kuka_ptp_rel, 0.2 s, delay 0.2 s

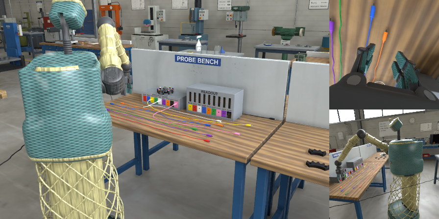R joints 127 -6 -15 89 30 -41 -73, 846 -273 107, 5 6 -100, 73 -68 0, 56. Torso joints 701. Base. Camera -1618 -339 774, 94 -10 -32, -11 -99 -2

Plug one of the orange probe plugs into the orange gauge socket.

PTP_REL {A1 -1.21, A2 0.10, A3 0.37, A4 -0.28, A5 -0.14, A6 1.01, A7 -0.46}
